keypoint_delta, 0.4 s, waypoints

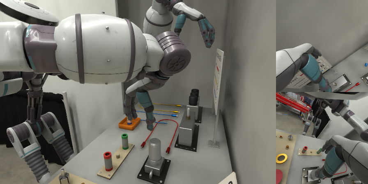R -3 243 481, 2 100 0, -61 1 79, 80, tips 21 8 153, 29 108 155, 6 109 155. L 217 0 668, 0 100 0, -88 0 47, 119, tips 22 14 152, 30 -130 154, 6 -130 154. Base. Camera 1334, -1 29 96, 100 4 0

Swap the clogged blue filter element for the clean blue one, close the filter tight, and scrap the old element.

R481478493509501504486499496t500500500i500499500m500500500 L501501500m500500500 B500500500
